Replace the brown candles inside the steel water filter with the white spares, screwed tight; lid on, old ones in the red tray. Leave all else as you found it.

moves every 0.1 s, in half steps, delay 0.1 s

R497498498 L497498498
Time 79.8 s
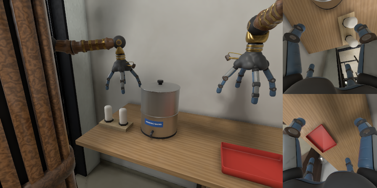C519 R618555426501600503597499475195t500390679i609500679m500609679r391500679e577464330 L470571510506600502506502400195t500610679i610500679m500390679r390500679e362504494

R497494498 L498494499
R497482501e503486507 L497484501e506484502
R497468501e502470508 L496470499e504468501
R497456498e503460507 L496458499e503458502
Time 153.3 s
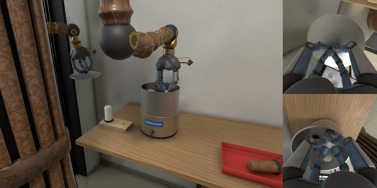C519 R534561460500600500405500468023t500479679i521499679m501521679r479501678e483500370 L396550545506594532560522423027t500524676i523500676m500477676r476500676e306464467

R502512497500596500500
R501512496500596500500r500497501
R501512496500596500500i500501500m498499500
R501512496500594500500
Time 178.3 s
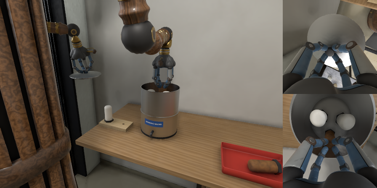C519 R532562483500600501446499584023t500479679i522500679m501522679r477501680e497496385 L396550545506594532560523423027t500524676i523500676m500477676r476500676e306464467

R501514498500404500500m499498499
R499514497501404498500r504503499
R499514497503406499500m498497499
R499514497503406499500t500500499i497499500r504502498
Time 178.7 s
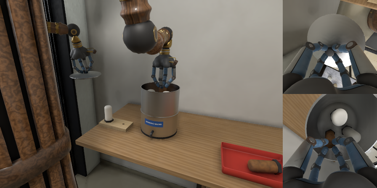C519 R532562483500600500402500519024t500480679i522501679m501523679r477501680e499496384 L396550545506594532560522423027t500524676i523500676m500477676r476500676e306464467

R499516497501404498500m498496499
R499516497501404498500t500499500
R499516497502404501500m498496498r505502497
R499516497502404501500i497498500m498495498
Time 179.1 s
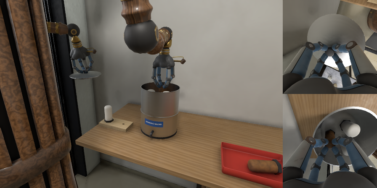C519 R532562483500600500410500457024t500479678i522501679m500523679r477501680e499496384 L396550545506594532560523423027t500524676i523500676m500477676r476500676e306464467

R499516497503424499500r506501497
R498516499503462499500m499495498
R498516499502488501500m499494498r507501497
Ri498497500r508501497
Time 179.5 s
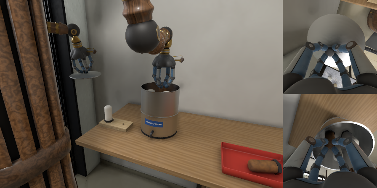C519 R532561483500600500443500418024t500479679i521501679m500523679r476501680e500496384 L396550545506594532560523423027t500524676i523500676m500477676r476500676e306464467

Rr508500497
R499510497
R498496496m499493498r509500496
R499490497502516501500
R499490497502554501500i498498499m500496498r506500497
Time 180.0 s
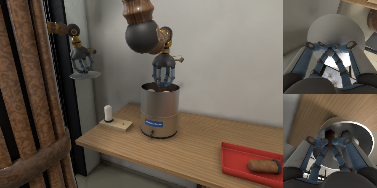C519 R532561483500600500444500417021t500479679i521500680m499520679r480501679e500496384 L397550545506595532560522423027t500524676i523500676m500477676r476500676e306464467

R501494496502582501500i501501500r498499501
R499498494500592500500m501503501r495499502
R501498496500592500500m501505502r494499503
R501500498500592500500i501501500
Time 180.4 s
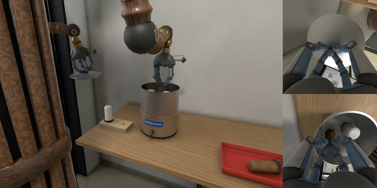C519 R531560483500600501405500468019t500479679i521499679m500518678r482500678e498496384 L396550545506594532560523423027t500524676i523500676m500477676r476500676e306464467

R501500498500592500500r498500501
R501500498500592500500
R501500498501592503500
R501500496501592503500
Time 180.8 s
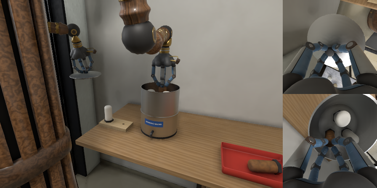C519 R532560483500600501408500538022t500479679i521500679m500521679r479500679e497496384 L397550545506595532560522423027t500524676i523500676m500477676r476500676e306464467

R501498496500592500500 Lt501478487r537500474
R501498496500592500500
R499500497499592502500
R502500497499592502500
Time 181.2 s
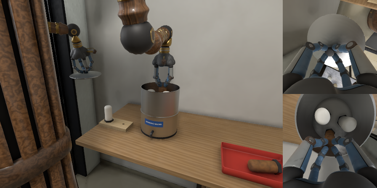C519 R532560483500600501456499590022t500479679i521500679m500521679r479500679e496497385 L396550545506594532560522423027t500524676i523500676m500477676r476500676e306464467

R501500498500592500500
R499500497500592500500
R501500496502592501500
R501498496502592501500
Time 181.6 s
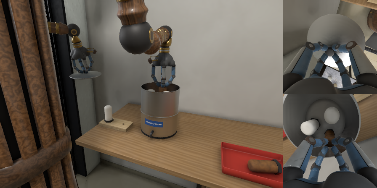C519 R532560483500600500517500599022t500479679i521500679m500521679r479500679e495497385 L397550545506595532560522423027t500524676i523500676m500477676r476500676e306464467

R501498496499592502500
R501500498499592502500e507498504
R501500498502592501500
R502500497502592501500
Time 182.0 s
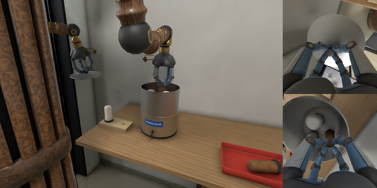C519 R531560483500600500578500563022t500479679i521500679m500521679r479500679e494497385 L396550545506594532560522423027t500524676i523500676m500477676r476500676e306464467

R501498496500592500500
R501498496500592500500
R499500497500592500500
R499500497502592501500
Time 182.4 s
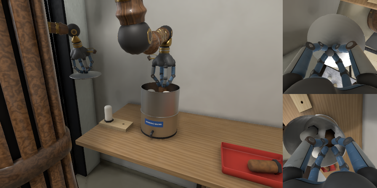C519 R532560483500600501600500496022t500479679i521500679m500521679r479500679e493497385 L397550545506595532560522423027t500524676i523500676m500477676r476500676e306464467

R502498497502592501500
R502498497499592502500
R502498497499592502500
R499500497500592500500
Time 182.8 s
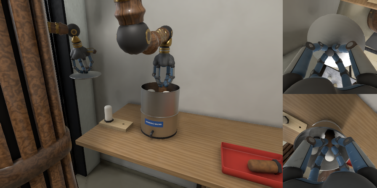C519 R532560483500600501572501431022t500479679i521500679m500521679r479500679e493497386 L396550545506594532560523423027t500524676i523500676m500477676r476500676e306464467

R499500497500592500500
R499498497502592501500
R501502496502580501500
R501514496500544500500
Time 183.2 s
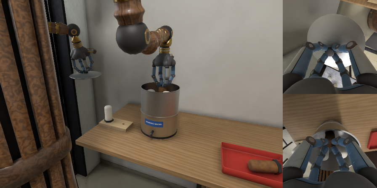C519 R532560483500600501509501400022t500479679i521500679m500521679r479500679e492497386 L396550545506595532560522423027t500524676i523500676m500477676r476500676e306464467

R501520498500502500500
R499514497500454500500
R499514497500418500500
R499514497500406500500
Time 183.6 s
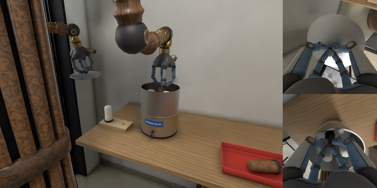C519 R532561483500600501513501401023t500479679i522501679m499521679r479499679e492497386 L396550545506594532560523423027t500524676i523500676m500477676r476500676e306464467

R499514497500404500500i500498500
R499514497500404500500
R501514496502404501500i500497500m502500500
R501514496502404501500r500502500
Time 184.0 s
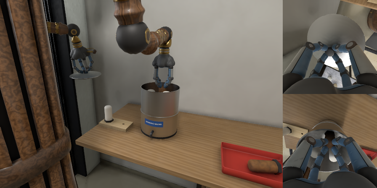C519 R532561483500600500569500427023t500479679i522501679m499521679r479499679e493497387 L396550545506594532560522423027t500524676i523500676m500477676r476500676e306464467

R499514497502406501500i499497500m503500500
R499514497502406501500m503500501
R499512497501404498500
R499512497501404498500r501503501e511500495
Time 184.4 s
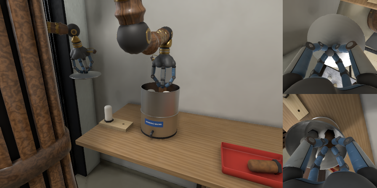C519 R532561483500600501600500491023t500479679i522500679m500522679r478499678e493497386 L396550545506594532560523423027t500524676i523500676m500477676r476500676e306464467

R499512497500404500500
R499512497500406500500
R498512496502406501500i499498500m499499499r501504501 Lt501478486r537498473
R499514497502404501500
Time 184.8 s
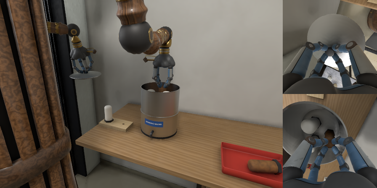C519 R532561483501600501575499566024t500478679i522500679m502522680r478499679e495497385 L396550545506594532560523423027t500524676i523500676m500477676r476500676e306464467

R498514496500404500500i498498500
R498514496500404500500i498499500m499500500r501505501
R499514494500404500500t500501500
R499514494500406500500r501505501
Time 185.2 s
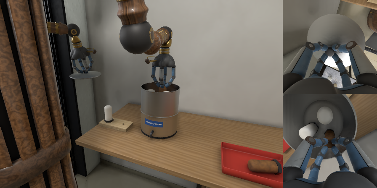C519 R532561483501600501513499599023t500478679i522499679m500521679r479499679e496497385 L396550545506594532560522423027t500524676i523500676m500477676r476500676e306464467

R501514496500406500500
R499514497500404500500r500505500
R501514496500404500500t500501500i497499499r500506500
R501514496500406500500
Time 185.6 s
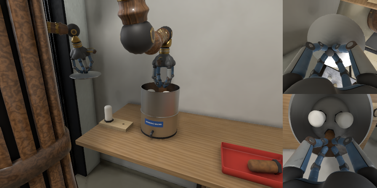C519 R532561483500600501444499583023t500479679i522500679m500521679r479500680e497496384 L396550545506594532560523423027t500524676i523500676m500477676r476500676e306464467

R499514497500406500500
R499514497501404498500r502503499
R499514497501404498500
R501514496501406498500i497499500
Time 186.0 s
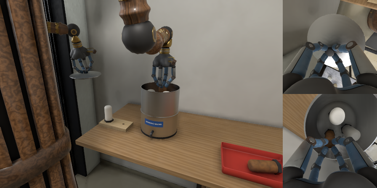C519 R532561483500600501406499534022t500479679i522500679m500521679r478502680e497496384 L396550545506594532560522423027t500524676i523500676m500477676r476500676e306464467

R501514496501406498500r503502499
R499514497501404498500i496498500r503501499
R499514497501404498500m501500500r503500498
R499514497500404500500m502500500e512500496
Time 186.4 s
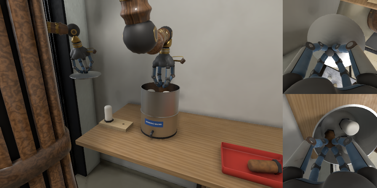C519 R532561483500600500410500456023t500479679i522501679m499522679r477502680e499496384 L396550545506594532560522423027t500524676i523500676m500477676r476500676e306464467

R499514497502412501500i497497499r504500498e513498494
R499514497502446501500r504499498
R499514497502480501500t500499500m502499500r505499498
Rr505498498
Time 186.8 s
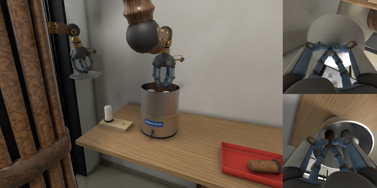C519 R532561483500600500443500418023t500479679i521501679m499522679r477502679e501496384 L396550545506594532560523423027t500524676i523500676m500477676r476500676e306464467

Rr506498498
R499512497i497496499
R499500497m503499500r506497497
R501490496502504501500r506497497
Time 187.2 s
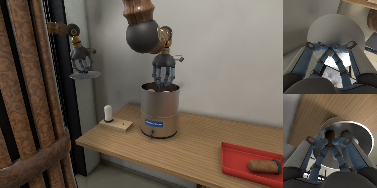C519 R532561483500600500443500418023t500478679i522500679m500521679r478501680e501496383 L396550545506594532560522423027t500524676i523500676m500477676r476500676e306464467

R501490496502538501500m500499500
R501494496502576501500i500501500m498500500r499500501
R498496496500590500500i502503500r497501502
R499498497500592500500r496501502
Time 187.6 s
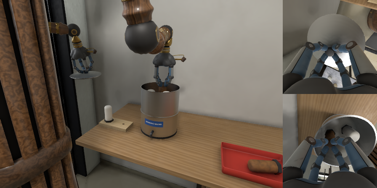C519 R532559483500600501412500453023t500478679i520498678m500521679r481499678e499496383 L397550545506595532560522423027t500524676i523500676m500477676r476500676e306464467

R499500497500592500500
R502500497500592500500
R504500498499594502500
R501498498501594503500
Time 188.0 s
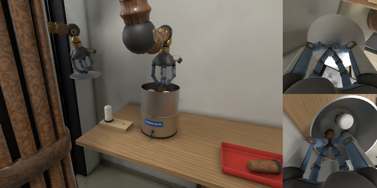C519 R532559483500600501401500514023t500478679i521500678m500521679r479500679e498496384 L396550545506594532560522423027t500524676i523500676m500477676r476500676e306464467

R499498497502592501500
R501500496500592500500
R501500496500592500500
R499500497499592502500
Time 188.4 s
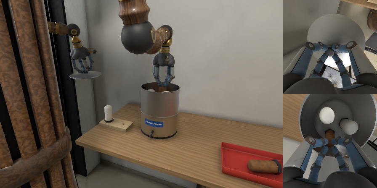C519 R532559483500600501436499576023t500478679i521500678m500521679r479500679e496497384 L397550545506595532560522423027t500524676i523500676m500477676r476500676e306464467

R501498498499594502500
R502498497500594500500
R501500496500592500500
R501500496502592501500
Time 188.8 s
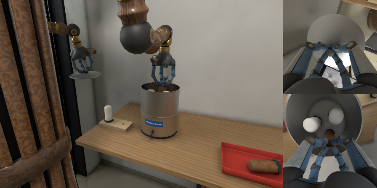C519 R532559483500600500512499599023t500478679i521500678m500521679r479500679e495497385 L397550545506595532560522423027t500524676i523500676m500477676r476500676e306464467

R499500497502592501500
R501498496499592502500
R502498497499592502500
R501500498502594501500
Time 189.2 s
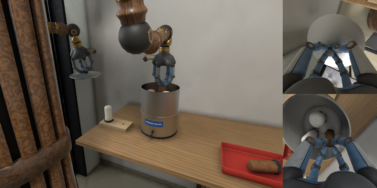C519 R532559483500600500568500573023t500478679i521500678m500521679r479500679e494497385 L396550545506594532560522423027t500524676i523500676m500477676r476500676e306464467

R499500497502594501500
R501498496500592500500
R501498496500592500500
R502500497500592500500
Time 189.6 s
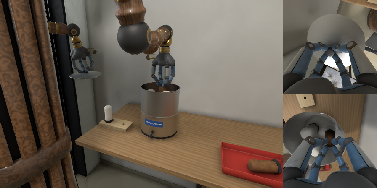C519 R532559483500600501600500500023t500478679i521500678m500521679r479500679e493497385 L396550545506595532560522423027t500524676i523500676m500477676r476500676e306464467

R501500498500592500500
R502498497502594501500
R499498497502594501500
R501500496501592503500
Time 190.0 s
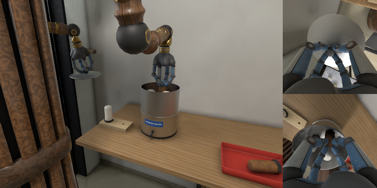C519 R532559483500600501575501434023t500478679i521500678m500521679r479500679e492497386 L397550545506595532560522423027t500524676i523500676m500477676r476500676e306464467

R499498497499592502500
R501498496500592500500
R501502498500580500500
R502514497500546500500
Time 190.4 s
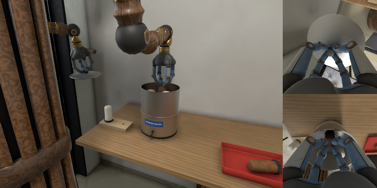C519 R532559483500600501523501403023t500478679i521500678m500521679r479500679e492497386 L397550545506595532560522423027t500524676i523500676m500477676r476500676e306464467

R501520498500502500500
R499514497501452498500
R501514496501418498500
R501514496500406500500t500501500i500499501
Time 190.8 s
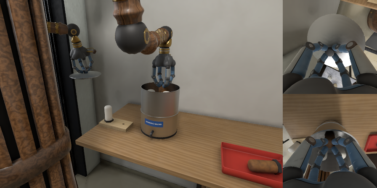C519 R532561483500600501542501409023t500478679i522501678m499521679r479499679e492497386 L396550545506594532560523423027t500524676i523500676m500477676r476500676e306464467

R501514496500404500500e511502498
R501514496500404500500
R501514496500406500500m502500500r501502500 Lt501478487r537499474
R501514496500406500500i500498501
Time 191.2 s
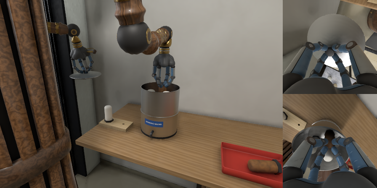C519 R532561483500600501588500452023t500479679i521501679m499521679r478499679e493497386 L396550545506594532560522423027t500524676i523500676m500477676r476500676e306464467

R501514496500404500500r501503500
R501514496500404500500t500500499i500497501r502503500
R501514496500406500500i501497501
R499514494500406500500m499500500r502504500
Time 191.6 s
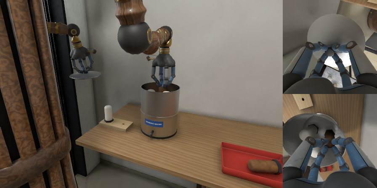C519 R532560483500600501595499530023t500478679i521500679m501522679r478499679e494497386 L396550545506594532560522423027t500524676i523500676m500477676r476500676e306464467

R499514494500404500500t500501500
R499514494500404500500r502504500
R499514494500406500500
R499514494500406500500
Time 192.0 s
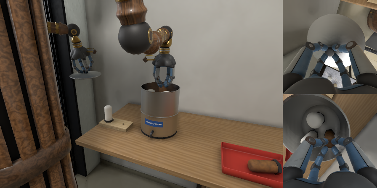C519 R532560483500600501559499581023t500479679i521499679m500522679r478500679e495497385 L396550545506594532560522423027t500524676i523500676m500477676r476500676e306464467

R501514496498404499500r502503500
R501514496498404499500r502503500
R501514496500404500500
R499514494501406498500
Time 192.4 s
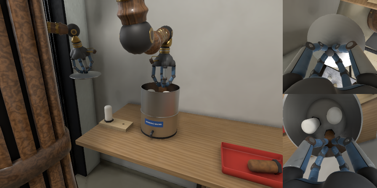C519 R532560483499600501482499598023t500479679i522499679m500522679r479500679e496497385 L396550545506594532560522423027t500524676i523500676m500477676r476500676e306464467

R499514494499406497500
R501514496499404497500
R501514496500404500500i500499500
R501514496500406500500
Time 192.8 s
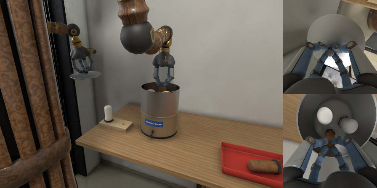C519 R532560483500600501428499569023t500479679i522500679m500522679r479500679e496497385 L396550545506594532560522423027t500524676i523500676m500477676r476500676e306464467

R499514494501406498500r502503499
R499514494501404498500e509498494
R499514494501404498500
R499514494500406500500m501499500
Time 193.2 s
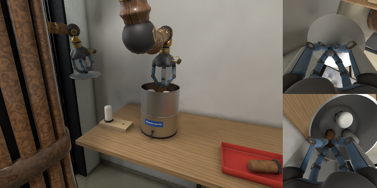C519 R532560483500600501400500504023t500479679i522501679m499522679r479500679e498496384 L396550545506594532560523423027t500524676i523500676m500477676r476500676e306464467

R499514494500430500500
R501512496500468500500
Rt500499500i499497501
hold
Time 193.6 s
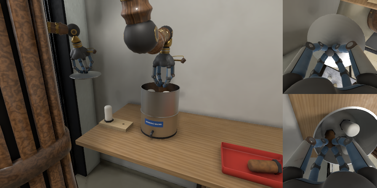C519 R532560483499600501406500465023t500479679i522501679m500522679r479500679e499496384 L396550545506594532560522423027t500524676i523500676m500477676r476500676e306464467

Ri500497501m501500500r501503499
R501508496t500494500i506497501m501506500r495503499
R501502496t500488500i514497501m502514500r487502499
R501498496i516499500m501515500r485501499
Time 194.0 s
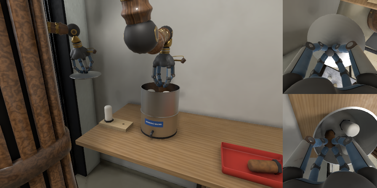C519 R532561483499600501406500465029t500475679i524498679m500524679r477502678e499496384 L396550545506594532560522423027t500524676i523500676m500477676r476500676e306464467

R501496496501498498500i509501499m500508500r491498500
R501502496i502502499m499502500r497498501
R501506496i499502500
R499508497r501499501
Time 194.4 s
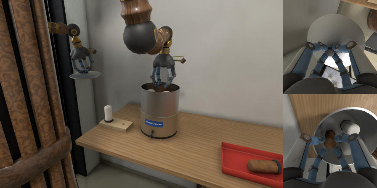C519 R532561483500600501407500464048t500466679i535499679m500535678r465501679e498496383 L396550545506594532560522423027t500524676i523500676m500477676r476500676e306464467

R499512497
R501512498i499500500
R502512497
R502510497
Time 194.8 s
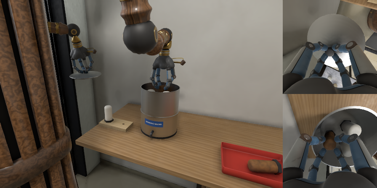C519 R532563483500600501407500464048t500466679i534500679m500534678r467501679e498496383 L397550545506595532560522423027t500524676i523500676m500477676r476500676e306464467

R499510497
hold
R501504498r497498501
Rt500503500i497500500m500498500r498499501
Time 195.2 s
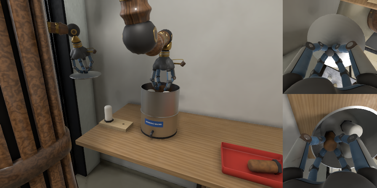C519 R532565483500600502407500464048t500466679i534500679m500534678r469501678e498496383 L396550545506594532560523423027t500524676i523500676m500477676r476500676e306464467

Rt500505500i495500500m500496500
hold
Rt500499500i501500500m500499501
Rt500512494i482500491m500484492r516498492
Rt500523487i467500481m500468482r532498482
Rt500530482i457500472m500459473r541499473
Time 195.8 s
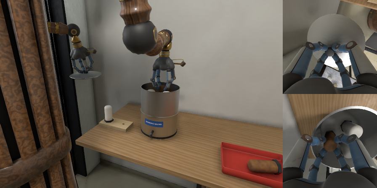C519 R532565483500600501407500464041t500470678i531500678m500531678r470501678e498496383 L396550545506595532560522423027t500524676i523500676m500477676r476500676e306464467

Rr539499474
Ri459500473
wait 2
R499498497
R499494497
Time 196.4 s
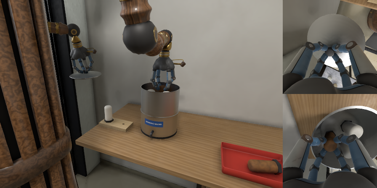C519 R532565483500600501407500464039t500471678i530500678m501530678r471502677e498496383 L396550545506595532560522423027t500524676i523500676m500477676r476500676e306464467

R499490497
R502486497
Lt501478486
hold
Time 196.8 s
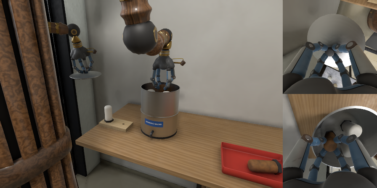C519 R532563483500600501407500464039t500471678i530500678m501530678r471502677e498496383 L396550545506595532560522423027t500524676i523500676m500477676r476500676e306464467

hold
hold
R499466494503500499500
R498434492506500499500
R494414484511500495500
